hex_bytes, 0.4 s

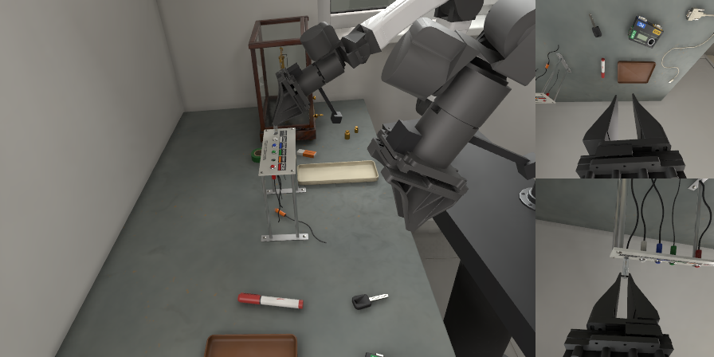R -22 429 837, -89 44 -11, 12 -1 -99, 12. L 153 355 378, -50 87 -4, 9 1 -100, 25. Camera 1445, -6 58 81, 99 11 0

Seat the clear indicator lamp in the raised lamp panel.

8327F58288137BD806E0B800800800800800800AB2
